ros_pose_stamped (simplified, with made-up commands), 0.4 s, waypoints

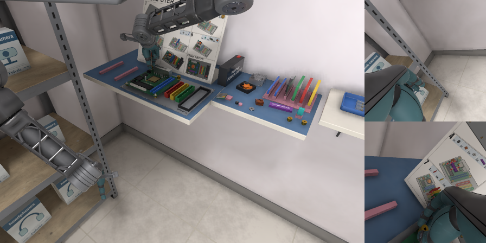R 528 14 915, -1 0 -100, 100 3 -1, 8, tips 15 36 124, 24 57 125, 6 61 125, -10 40 66. L 75 112 632, -1 0 -100, -88 -48 1, 96, tips 15 12 123, 21 -106 124, 4 -106 125, -13 -107 122. Camera -371 -267 1364, 76 11 -64, 15 -99 0
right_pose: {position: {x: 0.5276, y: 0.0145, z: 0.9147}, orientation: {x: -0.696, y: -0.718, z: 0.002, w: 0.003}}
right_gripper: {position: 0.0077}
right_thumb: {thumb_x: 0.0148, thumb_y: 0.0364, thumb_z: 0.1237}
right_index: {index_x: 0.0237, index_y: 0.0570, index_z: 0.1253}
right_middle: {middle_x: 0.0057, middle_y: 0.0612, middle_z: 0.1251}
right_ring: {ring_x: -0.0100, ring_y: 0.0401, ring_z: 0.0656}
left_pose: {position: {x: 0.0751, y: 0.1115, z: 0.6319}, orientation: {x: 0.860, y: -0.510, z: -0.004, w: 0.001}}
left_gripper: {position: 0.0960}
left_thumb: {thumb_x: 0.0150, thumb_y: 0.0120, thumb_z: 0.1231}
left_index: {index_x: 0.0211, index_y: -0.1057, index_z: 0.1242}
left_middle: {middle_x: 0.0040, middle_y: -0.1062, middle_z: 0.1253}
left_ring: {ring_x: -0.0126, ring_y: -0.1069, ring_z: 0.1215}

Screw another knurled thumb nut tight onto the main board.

right_pose: {position: {x: 0.5297, y: 0.0126, z: 0.9144}, orientation: {x: -0.936, y: -0.352, z: -0.001, w: 0.002}}
right_gripper: {position: 0.0000}
right_thumb: {thumb_x: 0.0165, thumb_y: 0.0499, thumb_z: 0.1191}
right_index: {index_x: 0.0223, index_y: 0.0498, index_z: 0.1229}
right_middle: {middle_x: 0.0056, middle_y: 0.0535, middle_z: 0.1221}
right_ring: {ring_x: -0.0100, ring_y: 0.0401, ring_z: 0.0631}
left_pose: {position: {x: 0.0749, y: 0.1114, z: 0.6319}, orientation: {x: 0.860, y: -0.510, z: -0.004, w: 0.001}}
